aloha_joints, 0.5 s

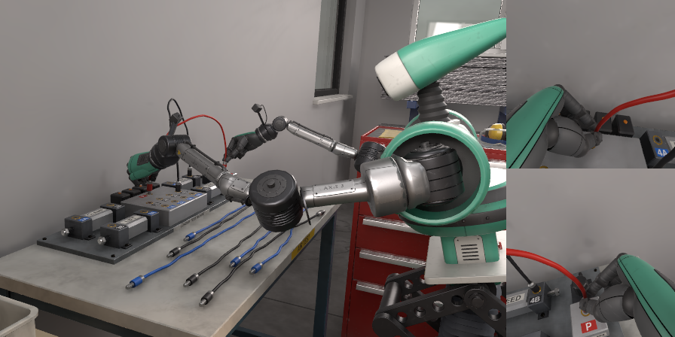R joints 74 44 -36 74 59 -56 59, 759 -287 107, 33 62 -71, 87 -50 -3, 0, tips 16 39 125, 17 54 126, 7 45 63, -10 42 56, -22 41 51. L joints 87 20 -51 55 55 -47 60, 816 88 105, 26 -67 -70, -94 -35 -2, 0, tips 16 -36 125, 16 -53 126, 6 -44 69, -10 -41 61, -22 -40 55. Torso joints 135. Base. Camera 76 1103 413, 38 -90 -21, -92 -40 5
[1.520, 0.353, -0.889, 0.955, 0.955, -0.819, 1.052, 0.00, 0.016, -0.036, 0.125, 0.016, -0.053, 0.126, 0.006, -0.044, 0.069, -0.010, -0.041, 0.061, -0.022, -0.040, 0.055, 1.285, 0.774, -0.632, 1.293, 1.034, -0.969, 1.037, 0.00, 0.016, 0.039, 0.125, 0.017, 0.054, 0.126, 0.007, 0.045, 0.063, -0.010, 0.042, 0.056, -0.022, 0.041, 0.051, 0.135, 0.000, 0.000, 0.000]

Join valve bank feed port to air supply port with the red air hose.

[1.545, 0.309, -0.899, 0.860, 0.972, -0.850, 1.003, 0.01, 0.016, -0.046, 0.122, 0.018, -0.043, 0.123, 0.006, -0.044, 0.070, -0.010, -0.041, 0.062, -0.021, -0.040, 0.056, 1.307, 0.756, -0.699, 1.329, 0.888, -1.003, 1.065, 0.00, 0.016, 0.049, 0.121, 0.019, 0.042, 0.122, 0.007, 0.044, 0.069, -0.010, 0.041, 0.061, -0.021, 0.040, 0.056, 0.134, 0.000, 0.000, 0.000]
